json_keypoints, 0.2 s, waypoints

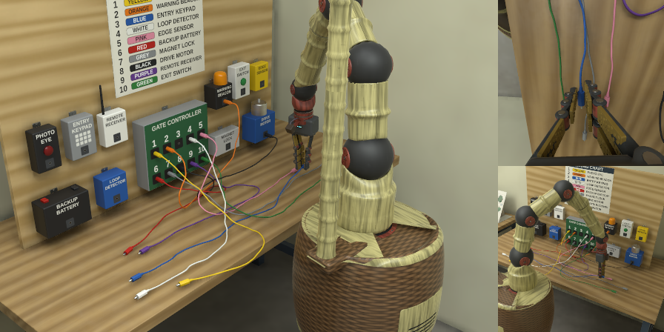R 502 -224 833, 3 -7 -100, 95 31 0, 13. Base. Camera -887 1088 1733, 71 -55 -43, -61 -79 0
{"arm": {"points": [498.9, -216.1, 952.3, 486.3, -229.6, 832.5, 517.9, -219.2, 832.7]}, "base": [0.0, 0.0, 0.000]}

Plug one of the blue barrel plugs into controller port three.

{"arm": {"points": [507.9, -179.8, 972.8, 502.5, -191.4, 853.0, 520.5, -182.1, 853.0]}, "base": [0.0, -0.2, 0.000]}
